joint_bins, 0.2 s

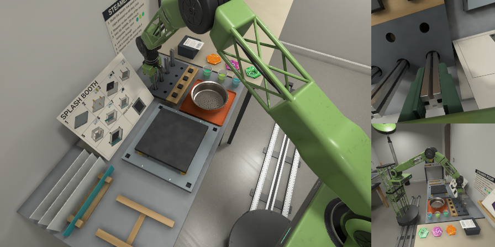R joints 6 65 74 0 41 -23, 1036 -95 83, 0 0 -100, -30 95 0, 19. Torso joints 816. Base. Camera 365 386 938, 36 -40 -84, -72 -69 2

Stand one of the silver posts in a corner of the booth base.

128 124 129 128 132 128 0 128 128 128 128
